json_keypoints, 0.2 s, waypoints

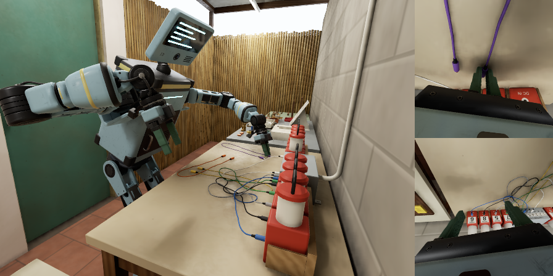R 394 -394 229, 40 11 -91, -25 97 0, 90. L 595 333 17, 38 -19 -91, 46 89 0, 11. Base. Camera 728 -930 413, -37 90 -25, 92 39 3
{"right": {"points": [345.9, -406.6, 338.0, 408.0, -447.4, 228.8, 380.4, -340.6, 228.9]}, "left": {"points": [549.4, 355.7, 125.9, 601.7, 346.5, 17.2, 587.4, 319.1, 17.1]}, "base": [0.0, 0.0, 0.000]}

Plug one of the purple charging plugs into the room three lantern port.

{"right": {"points": [345.9, -406.6, 338.0, 408.1, -447.4, 228.9, 380.4, -340.7, 229.0]}, "left": {"points": [550.1, 356.4, 128.0, 599.8, 342.5, 19.2, 590.5, 324.7, 19.1]}, "base": [0.1, 0.0, 0.000]}
